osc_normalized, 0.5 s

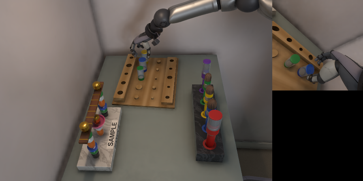R 672 -346 93, 0 0 -100, 98 -20 0, 44, tips 12 11 105, 20 67 105, 5 68 105, -8 34 56. Base. Camera 475 486 687, 21 -70 -68, -98 -19 -10

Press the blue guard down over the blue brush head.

[-0.005, 0.001, -0.122, 0.000, 0.000, 0.000, -0.05, 0.000, 0.013, 0.000, 0.000, -0.013, 0.003, 0.000, -0.013, 0.003, 0.000, 0.000, 0.000, 0.000, 0.000, 0.000]
